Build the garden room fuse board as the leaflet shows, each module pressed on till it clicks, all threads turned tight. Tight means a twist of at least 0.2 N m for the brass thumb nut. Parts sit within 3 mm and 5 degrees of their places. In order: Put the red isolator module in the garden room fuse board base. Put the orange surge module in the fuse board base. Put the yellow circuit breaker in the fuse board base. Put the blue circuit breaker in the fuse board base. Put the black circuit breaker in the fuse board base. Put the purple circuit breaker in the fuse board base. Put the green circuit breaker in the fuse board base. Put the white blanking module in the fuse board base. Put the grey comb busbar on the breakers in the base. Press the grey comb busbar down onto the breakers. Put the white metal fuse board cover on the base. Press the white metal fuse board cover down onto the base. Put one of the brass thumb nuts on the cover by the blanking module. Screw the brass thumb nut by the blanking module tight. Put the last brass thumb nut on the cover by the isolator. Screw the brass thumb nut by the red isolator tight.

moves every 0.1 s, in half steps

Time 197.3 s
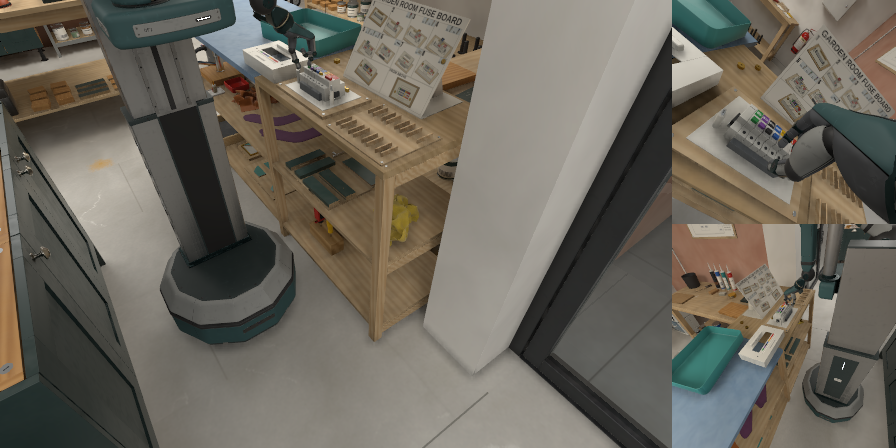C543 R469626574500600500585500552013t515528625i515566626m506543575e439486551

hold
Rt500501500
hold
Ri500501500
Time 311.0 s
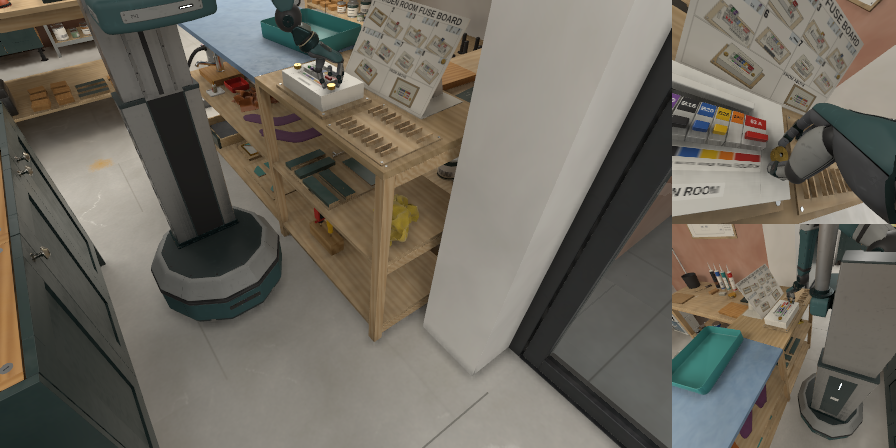C543 R491638558500600501600500507016t513525624i515567625m507544563e439500550

Rt502494500i500507500m500501507
Rt501499500i500501500m500500506
Rm499499505
Rt500501500
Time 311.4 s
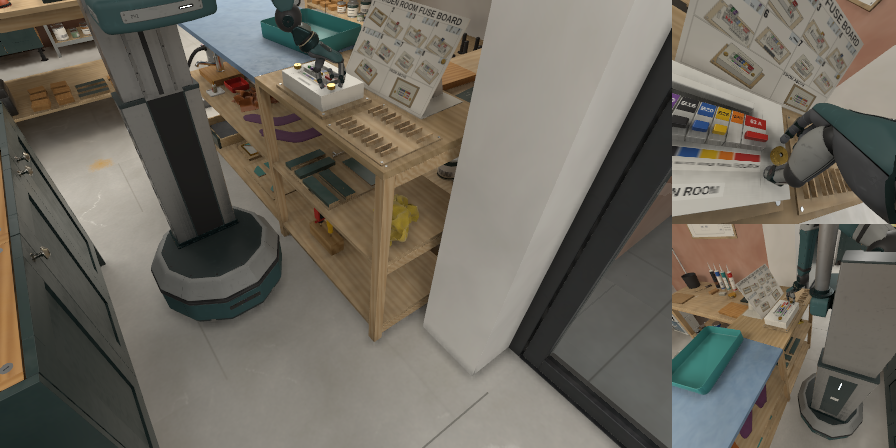C543 R491638558500600501600500507027t515518624i515575625m507544572e439500550

hold
Rm500500501
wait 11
R498500502498496500500
R499500504496492501500
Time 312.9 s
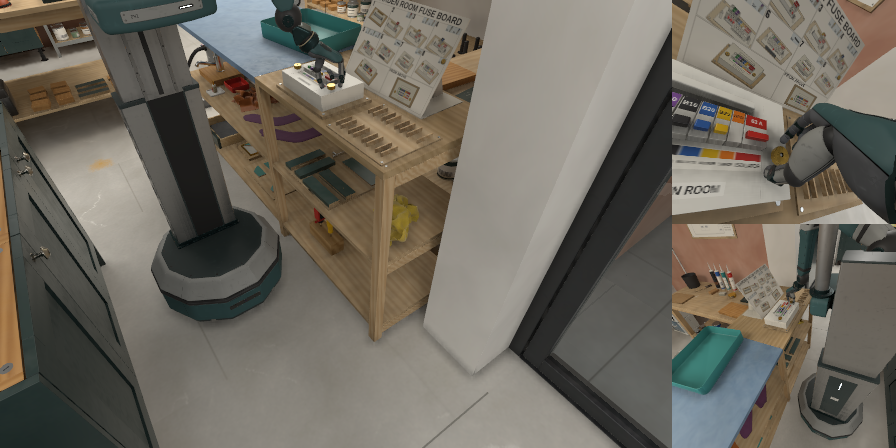C543 R491638558500600500600500509026t515518624i515575625m506543574e439500550

hold
hold
hold
Rt500505500i500495500
hold
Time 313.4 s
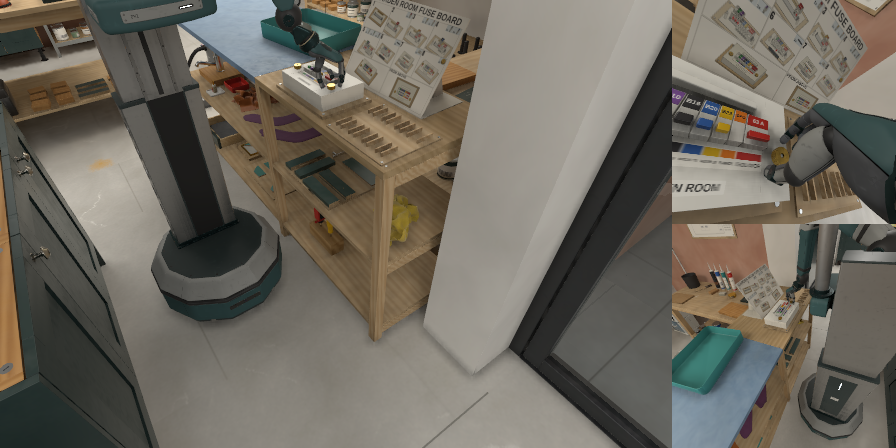C543 R491638558500600499599500510023t515520624i516573625m506543574e439500550

hold
Rt500504500i500495500
Rt500504500i500495500
Rt500504500
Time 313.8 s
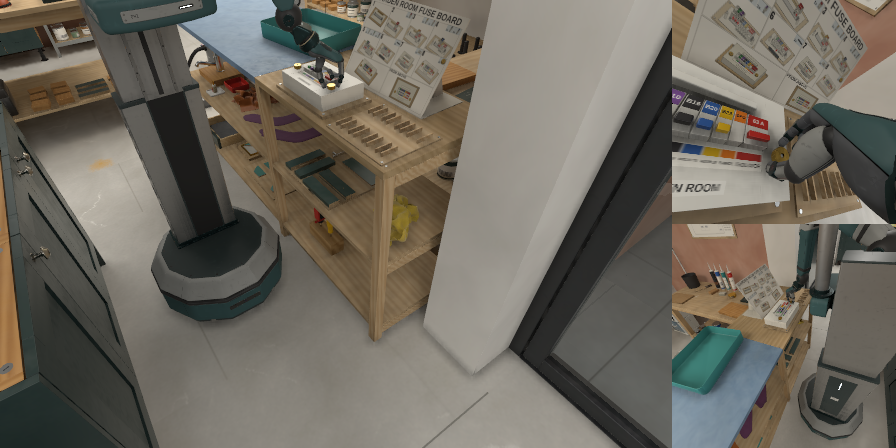C543 R491638558500600499599500510016t515525624i516568625m506543574e439500550

Rt500504500i500495500
Rt500504500i500495500
Rt500504500i500495500
Rt500504500i500495500
Rt500501500i500498500
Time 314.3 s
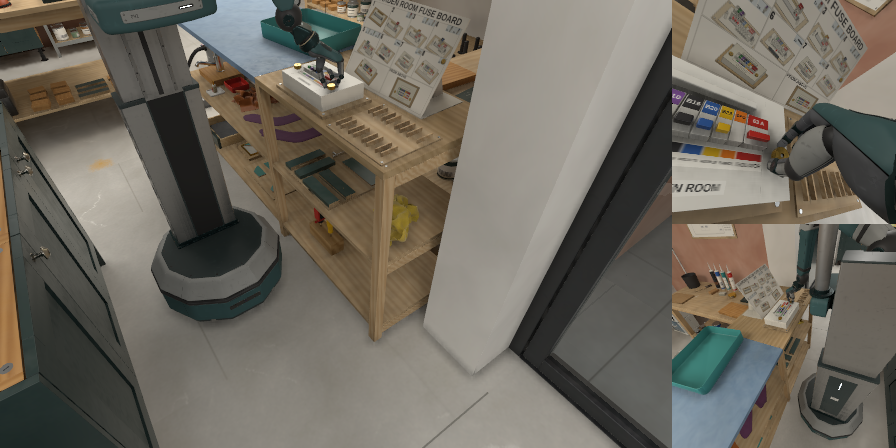C543 R491638558500600499599500510009t515529625i516563626m506543574e439500550

Rt500510497i501489496m500500499
R500500500500500500500t502520493i503479492m500500497
Rt503528489i505472487
Rt503529488i505472487m500500497
Rt503529487i506472486m500500497
Ri505472486m500500497
Rm500500497
Rt503529488m500500497
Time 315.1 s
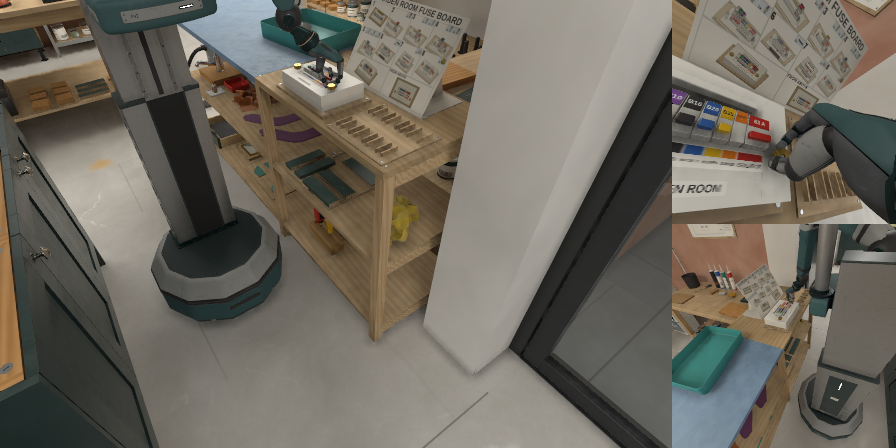C543 R491638559500600499599500510005t515531623i516559625m506544569e439500550

R500498498
Rm500500497
hold
Rm500500497
hold
R500498500
Rm500501499
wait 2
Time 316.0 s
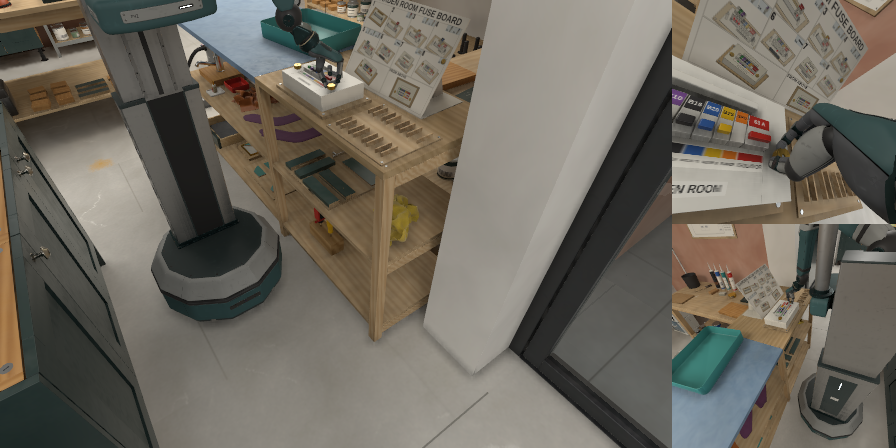C543 R491638559500600499599500510006t515531624i517559625m506545563e439500550

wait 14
R500498498502502500500
hold
hold
hold
Rt502515495i502486494
Rt501500500i500499500
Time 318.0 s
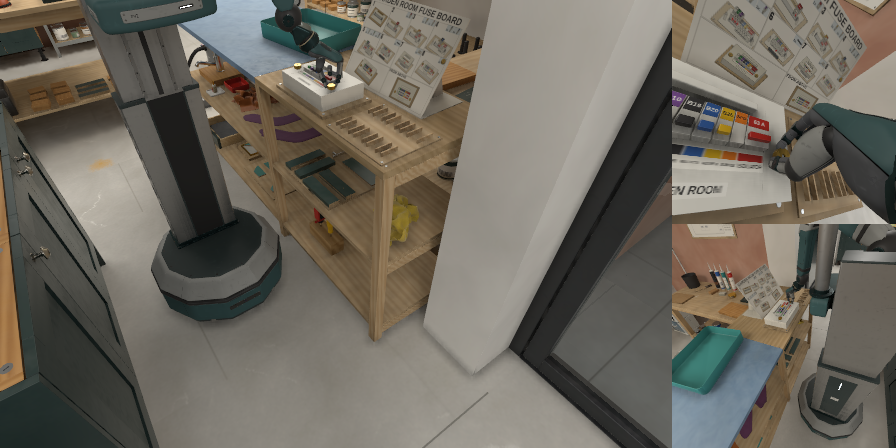C543 R491638559500600500600500509006t515531624i517560625m506545563e439500550

Rt500498500i500502500
Rt500496500i500504500
Rt500491500i500510500m500500502
Rt500487500i499515500m500500506
